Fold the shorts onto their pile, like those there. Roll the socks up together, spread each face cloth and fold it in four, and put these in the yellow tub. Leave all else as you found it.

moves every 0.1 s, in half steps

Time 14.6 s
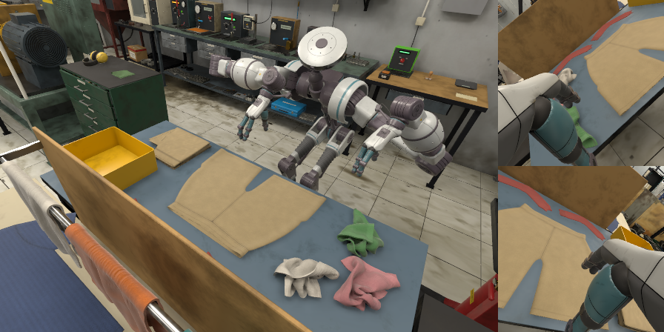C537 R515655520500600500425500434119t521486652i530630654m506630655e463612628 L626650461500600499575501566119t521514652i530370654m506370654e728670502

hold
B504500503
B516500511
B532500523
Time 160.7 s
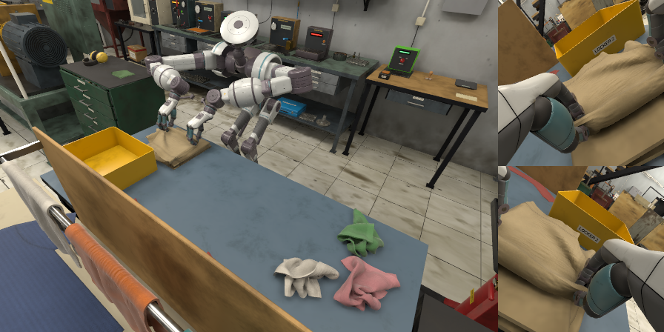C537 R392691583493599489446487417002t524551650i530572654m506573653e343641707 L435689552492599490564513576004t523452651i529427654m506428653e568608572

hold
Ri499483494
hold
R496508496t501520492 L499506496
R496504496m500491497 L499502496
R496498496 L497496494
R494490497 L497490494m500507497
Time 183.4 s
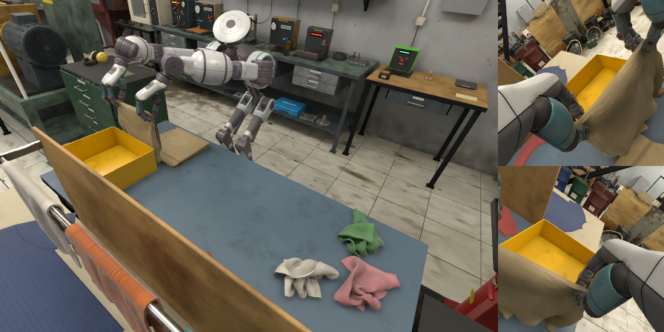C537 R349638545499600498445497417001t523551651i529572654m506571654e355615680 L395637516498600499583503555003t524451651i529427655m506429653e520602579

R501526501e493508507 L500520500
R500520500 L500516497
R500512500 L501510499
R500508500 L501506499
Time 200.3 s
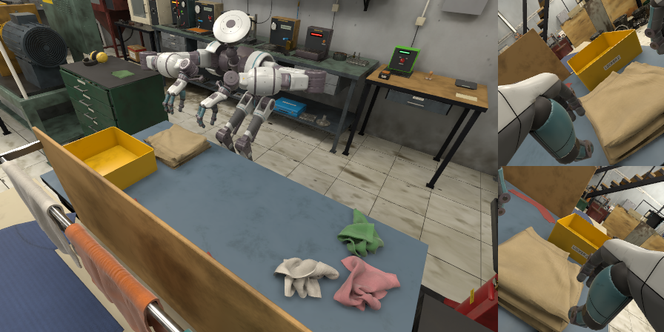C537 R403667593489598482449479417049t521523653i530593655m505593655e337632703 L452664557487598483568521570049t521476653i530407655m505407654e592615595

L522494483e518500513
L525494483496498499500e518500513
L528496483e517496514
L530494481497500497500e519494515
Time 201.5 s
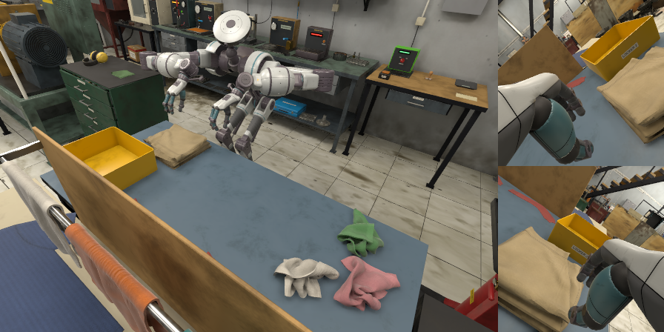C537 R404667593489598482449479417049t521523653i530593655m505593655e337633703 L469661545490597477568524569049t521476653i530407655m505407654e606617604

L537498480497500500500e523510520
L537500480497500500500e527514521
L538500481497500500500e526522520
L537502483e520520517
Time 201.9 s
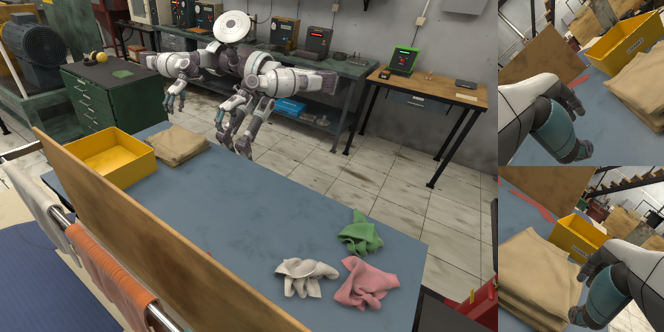C537 R404666593489598482449479417049t521523653i530593655m505593655e337632703 L478660540490596475568525569049t521476653i530407655m505407654e611620608

L535504481497500500500e521520518
L532504481497502500500e519526515
L530504484e517526514
L528508486499502501500e519532515
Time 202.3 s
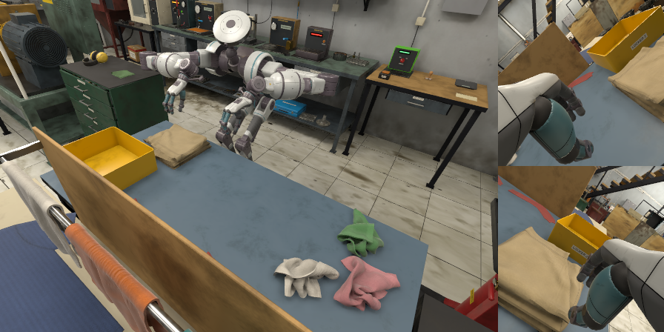C537 R403667593489598482449479417049t521523653i530593655m505593655e337632703 L484661537490596473569526568049t521476653i530407655m505407654e615625612

L525510486499504501500e516528515
L524512487499504501500e514534514
L518510487497504503500e511536511
L514512489499506504500
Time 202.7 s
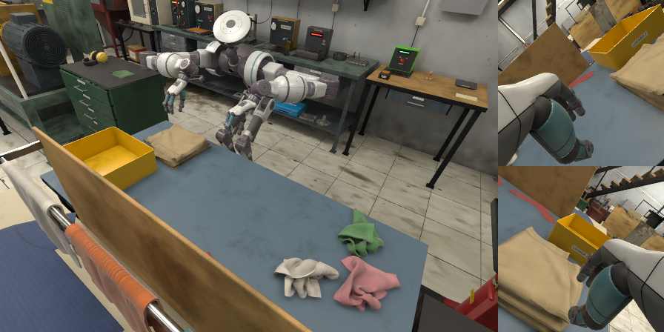C537 R404667593489598482449479417049t521523653i530593655m505593655e337632703 L489663534488595472570528566049t521476653i530407655m505407654e618632614

L510514490499506504500
Re500502500 L506516491497506503500e504540504
L501516493497508503500e500542503
L496514493497510503500e496544499
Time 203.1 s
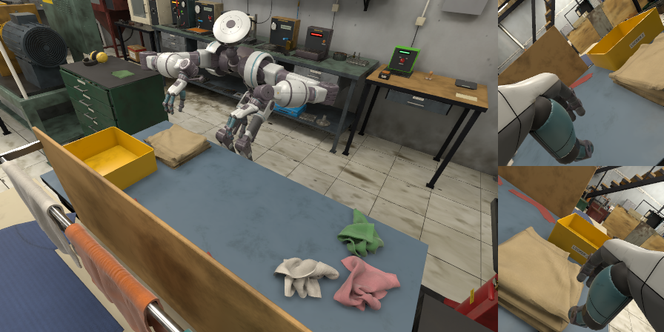C537 R404667593489598482449479417049t521523653i530593655m505593655e337633703 L490666532484595472572531562049t521476653i530407655m505407654e619640615

L490514493499510504500e493544496
L486514494497510506500e493542496
L480516495497510506500e491542494
L475516497496512504500e483544489
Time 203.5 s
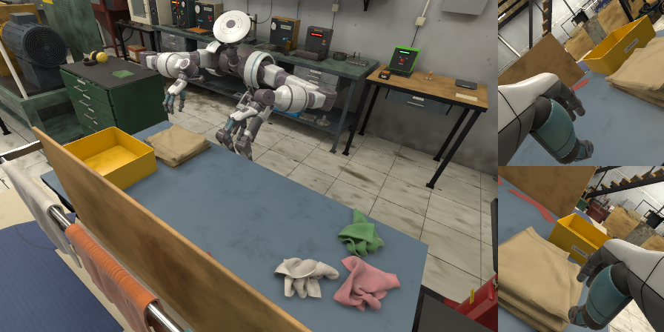C537 R404667593489598482449479417049t521523653i530593655m505593655e337633703 L488668531480594471575534557049t521476653i530407655m505407654e617648614

L470512496496512504500
L467512496497510506500
L466512495499508504500e477538483
L465512493501508504500e474534480
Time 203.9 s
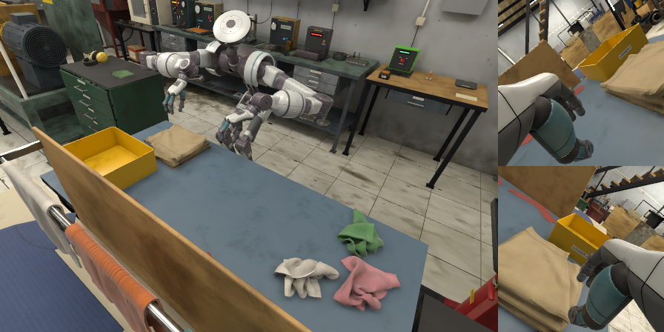C537 R404667593489598482449479417049t521523653i530593655m505593655e337632703 L481671530474592471578537550049t521476653i530407655m505407654e613657611

L466512489503506506500e474526480
L467512485506502506500e469528478
L467512482509498506500e467524476
L469512480511494503500e466522475
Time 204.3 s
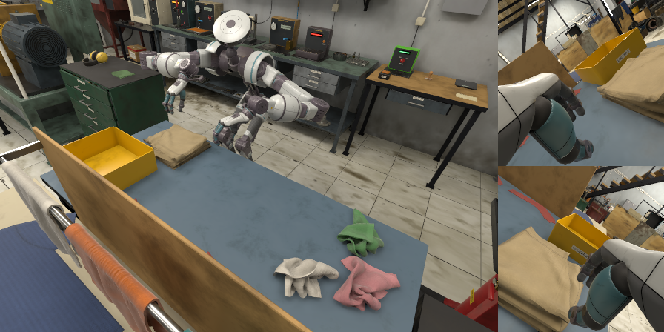C537 R404666593489598482449479417049t521523653i530593655m505593655e337632703 L474673527471592475578538550049t521476653i530407655m505407654e607662607

L470512479514494503500e460520472
L470512476516492501500e459516471
L470510476516490501500e459510471
L469508478516490501500e459506471
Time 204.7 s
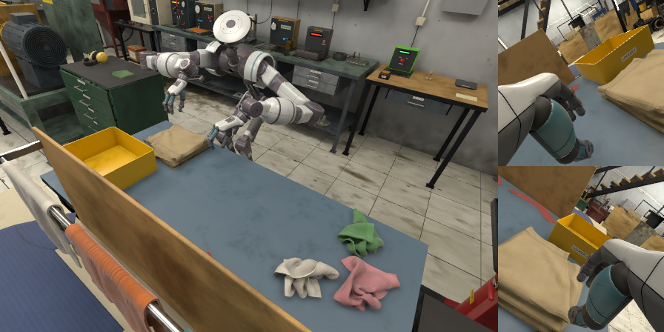C537 R404667593489598482449479417049t521523653i530593655m505593655e337632703 L468676523471594484575533558049t521476653i530407655m505407654e599666601

L467506479514490500500e459502471
L463506481514492500500e459500471
L463504481513492498500e459494471
L463502483513492498500e456492471
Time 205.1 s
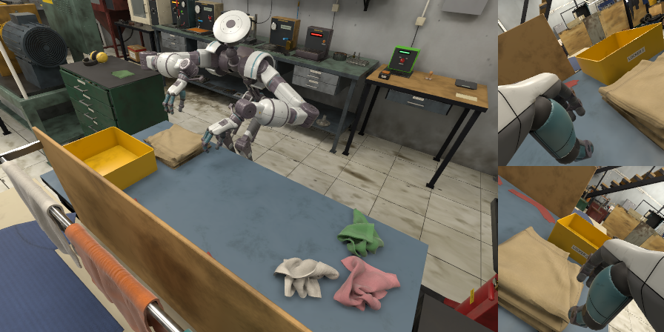C537 R403667593489598482449479417049t521523653i530593655m505593655e337632703 L461677520472596493571526565049t521476653i530407655m505407654e590666595

L462498485511492497500e456490471
L462498485510492496500e456486471
L463496486508494494500e457482472
L462494488508494494500e456482473
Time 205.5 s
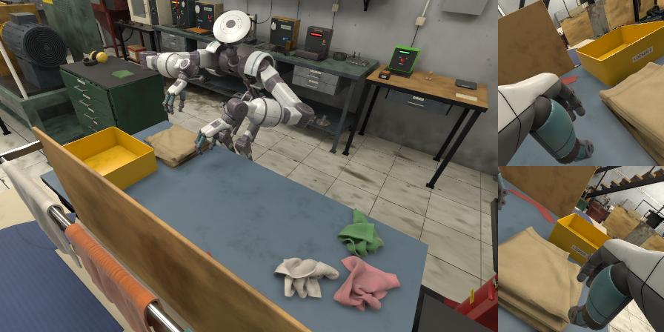C537 R404667593489598482449479417049t521523653i530593655m505593655e337632703 L454677517474597498569520570049t521476653i530407655m505407654e581663589

L463492489508494494500e457478475
L465490488506494494500e459476476
L467488488504494493500e463472478
L469488489504492493500e460472478
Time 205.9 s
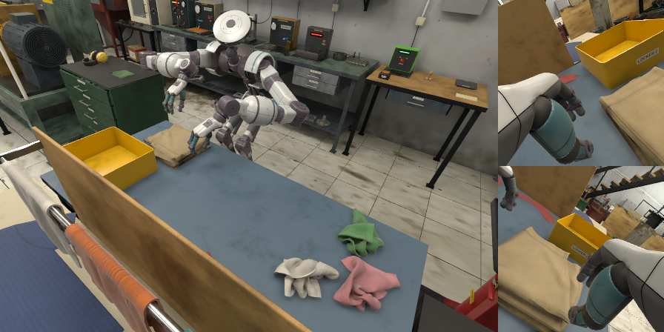C537 R404667593489598482449479417049t521523653i530593655m505593655e337632703 L447675514479598503566512574049t521476653i530407655m505407654e572658584

L470486490504492493500e463470481
L473482487503492494500e464468482
L474480489501494493500e466466483
L477480489501494493500e467466485
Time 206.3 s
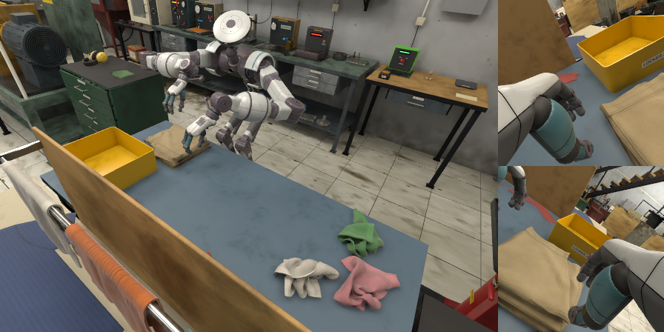C537 R404667593489598482449479417049t521523653i530593655m505593655e337632703 L441673512484599505563507577049t521476653i530407655m505407654e565652581

L479478490501492493500e469466486
L480478489501492493500e470466488
L483476489499492493500e470464488
L486474489499492493500e473466490
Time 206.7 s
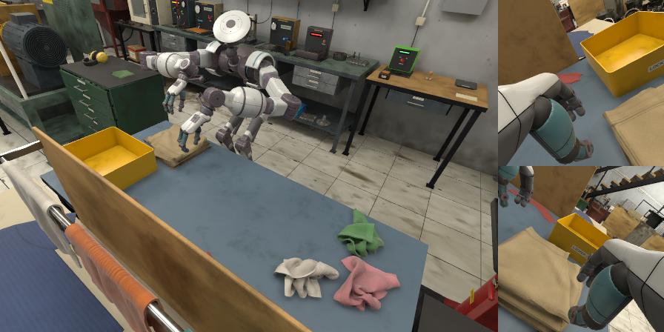C537 R403667593489598482449479417049t521523653i530593655m505593655e337632703 L437668510488599505559503581049t521476653i530407655m505407654e559645578

L487476490499492493500e474466492
L489476489500492494500e474464492
L490476490499494493500e476468493
L490476490497494494500e480470495
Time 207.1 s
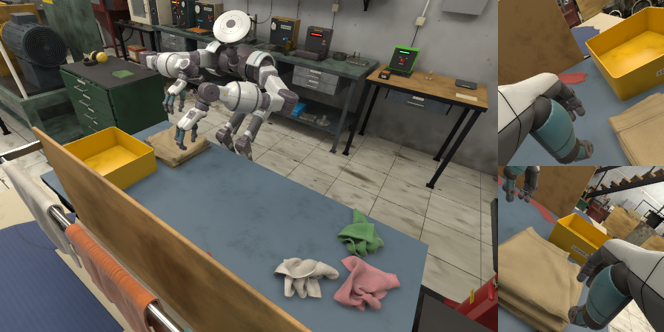C537 R404667593489598482449479417049t521523653i530593655m505593655e337632703 L435663508493600504555500584049t521476653i530407655m505407654e554639577

L493476490497494494500e482470496
L496476490499492496500e482470496
L494476492499494496500e483472497
L496478493499494496500e487474499
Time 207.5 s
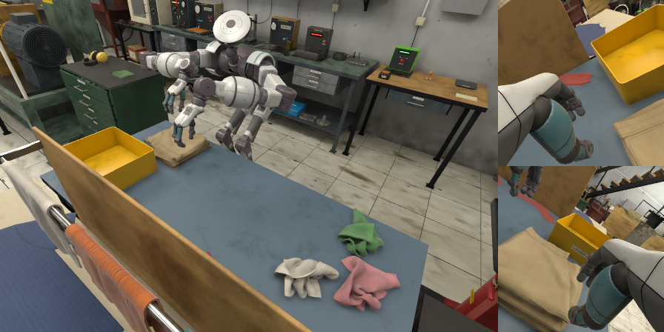C537 R404666593489598482449479417049t521523653i530593655m505593655e337632703 L434659506495600503551500586049t521476653i530407655m505407654e550633576

L497480492499494496500e487476499
L499480493497494497500e492478500
L500484494497496497500e490480499
L500482494497496497500e492484500
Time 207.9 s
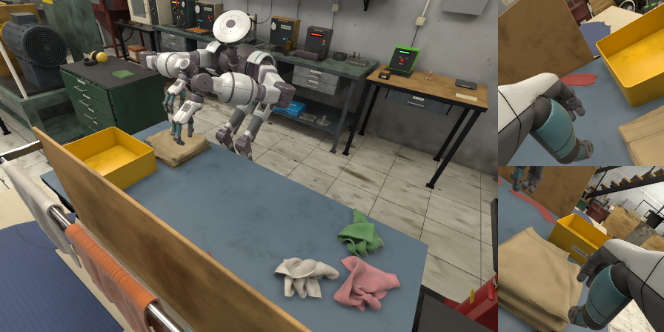C537 R403666592489598482449479417049t521523653i530593655m505593655e337632703 L434655505498600501548500588049t521476653i530407655m505407654e548628576

L500488494499496496500e492488500
L497488494499496499500e490486499
L500492497e497488500
L500488497499498499500
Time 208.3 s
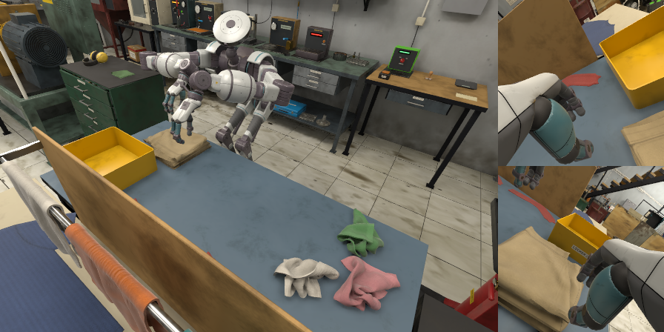C537 R403667593489598482449479417049t521523653i530593655m505593655e337632703 L433653504499600501545500589049t521476653i530407655m505407654e547626576

hold
L500496500
hold
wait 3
B501502500
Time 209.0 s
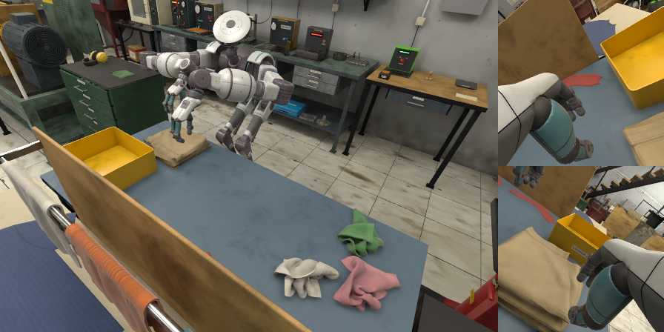C537 R404667593489598482449479417049t521523653i530593655m505593655e337632702 L434651504500600500545500589049t521476653i530407655m505407654e546625576

B502505500
B503507500
B503509500
B504511500
